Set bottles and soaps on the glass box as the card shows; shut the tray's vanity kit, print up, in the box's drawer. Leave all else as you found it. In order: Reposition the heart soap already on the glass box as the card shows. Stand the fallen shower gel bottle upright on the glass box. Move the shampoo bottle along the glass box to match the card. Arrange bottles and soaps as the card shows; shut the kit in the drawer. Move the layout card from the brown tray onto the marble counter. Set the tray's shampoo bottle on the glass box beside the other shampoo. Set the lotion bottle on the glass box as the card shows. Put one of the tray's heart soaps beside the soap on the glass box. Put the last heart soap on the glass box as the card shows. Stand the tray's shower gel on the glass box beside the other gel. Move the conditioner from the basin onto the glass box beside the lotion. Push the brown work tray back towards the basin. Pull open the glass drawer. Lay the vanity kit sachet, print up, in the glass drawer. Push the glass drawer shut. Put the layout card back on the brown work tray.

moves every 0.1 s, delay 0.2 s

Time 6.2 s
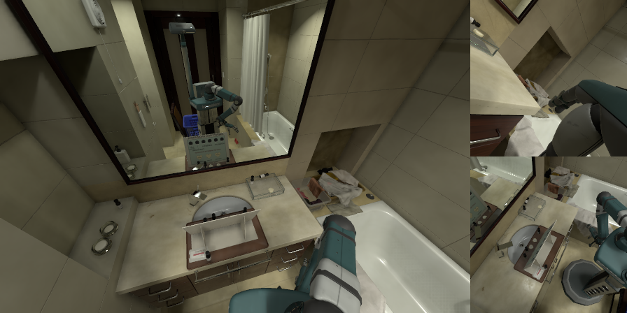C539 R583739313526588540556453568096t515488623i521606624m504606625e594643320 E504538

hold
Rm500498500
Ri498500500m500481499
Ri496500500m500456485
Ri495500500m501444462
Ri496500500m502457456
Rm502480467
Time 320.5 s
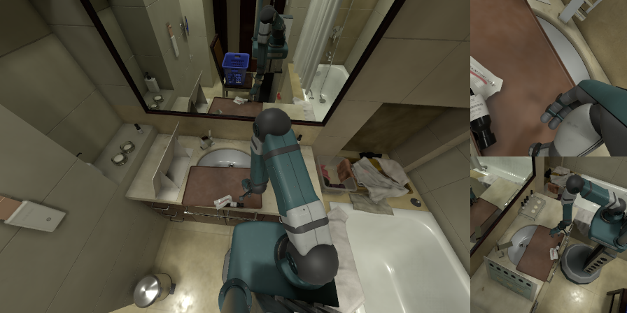C555 R517722338510598482466521592032t515523624i521570626m504571625e524577327 E508555

hold
hold
hold
hold
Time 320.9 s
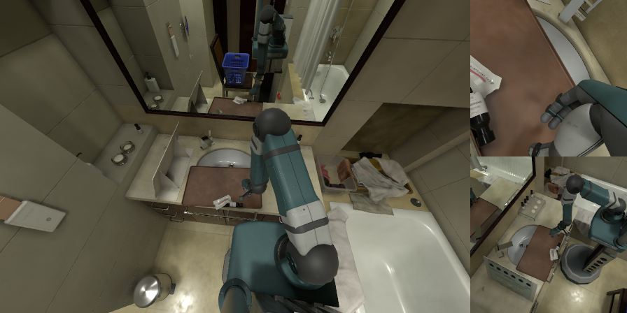C555 R517722338510598482466521592032t515523624i521570626m504571625e524577327 E508555

hold
hold
hold
hold
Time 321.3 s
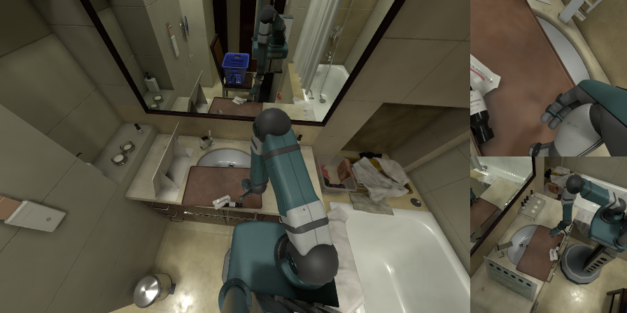C555 R517722338510598482466521592032t515523624i521570626m504571625e524577327 E508555

hold
hold
hold
hold
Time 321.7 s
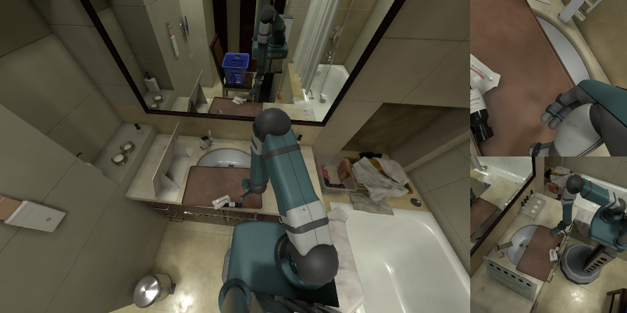C555 R517722338510598482466521592032t515523624i521570626m504571625e524577327 E508555

hold
hold
hold
hold
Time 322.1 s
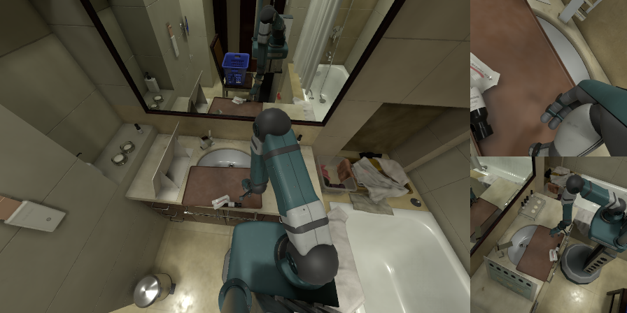C555 R517722338510598482466521592032t515523624i521570626m504571625e524577327 E508555

hold
hold
hold
hold
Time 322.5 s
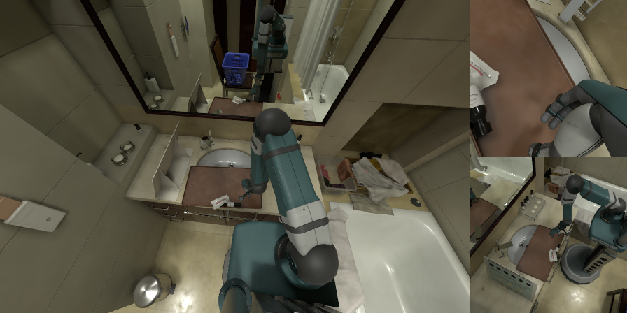C555 R517722338510598482466521592032t515523624i521570626m504571625e524577327 E508555

hold
hold
hold
hold
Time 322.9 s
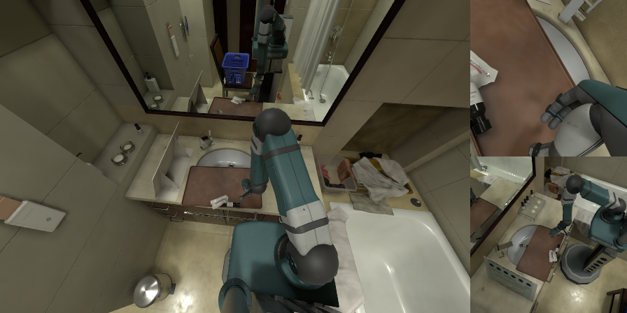C555 R517722338510598482466521592032t515523624i521570626m504571625e524577327 E508555

hold
hold
hold
hold
